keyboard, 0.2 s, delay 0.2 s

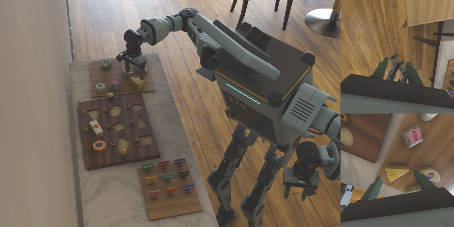R -162 1355 1752, -1 100 0, -78 0 62, 85. L 451 1258 940, 0 100 0, -99 0 16, 48. Base. Camera 1441, 1 68 73, 100 -1 0

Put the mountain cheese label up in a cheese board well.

-
